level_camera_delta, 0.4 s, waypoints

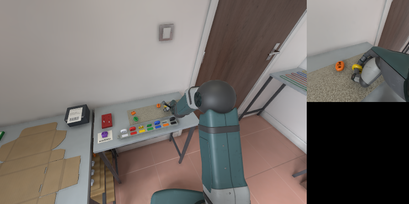R 90 670 633, -51 79 34, 55 0 83, 1, tips 18 34 106, 19 56 108, 6 44 69. Base. Head 7 44. Camera 683, 0 69 72, 100 0 0

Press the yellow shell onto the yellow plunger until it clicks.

R495479494500500500499t500505498i501494497m500500496 B500500500
